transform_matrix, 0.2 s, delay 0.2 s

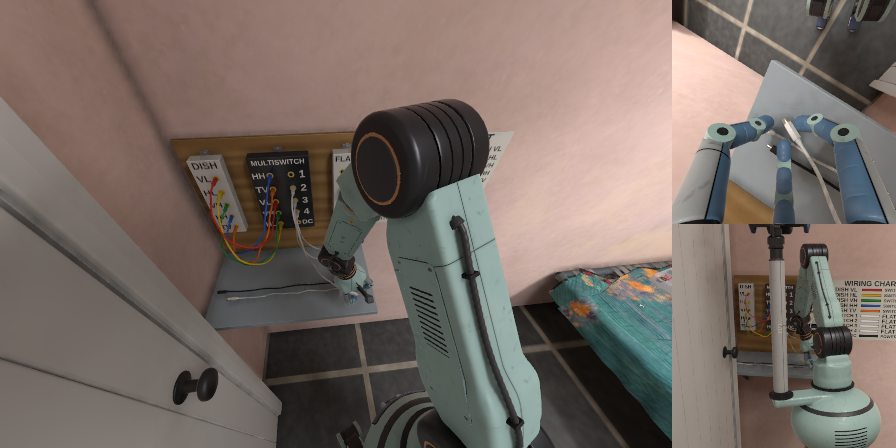R 364 -46 882, 1 -29 -96, 35 90 -27, 27, tips 0 -22 147, 19 11 146, -18 11 146. Base. Head -25 43. Camera 46 175 1544, 66 -31 -69, -42 -91 0
matrix: -0.936 0.352 0.006 0.364 0.335 0.896 -0.293 -0.046 -0.108 -0.272 -0.956 0.882; gripper: 0.027; thumb: 0.000 -0.022 0.147; index: 0.019 0.011 0.146; middle: -0.018 0.011 0.146
base: 0.000 0.000 0.000
head: -0.434 0.759

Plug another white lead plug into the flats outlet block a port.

matrix: -0.933 0.361 0.007 0.376 0.344 0.895 -0.285 -0.040 -0.109 -0.263 -0.958 0.871
